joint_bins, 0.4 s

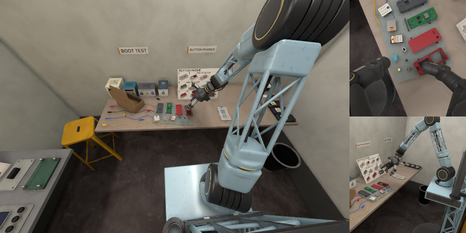R joints 20 25 8 121 49 42 -20, 639 18 987, 18 52 -83, 85 -50 -13, 58, tips 0 -45 171, 30 124 157, 0 36 163, -30 124 157. Torso joints 495. Camera 15 196 1639, 61 -6 -79, -9 -100 0

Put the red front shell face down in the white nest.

103 135 110 119 108 117 190 84 128 130 125 128 128 128 128 127 128 128 128 128 128
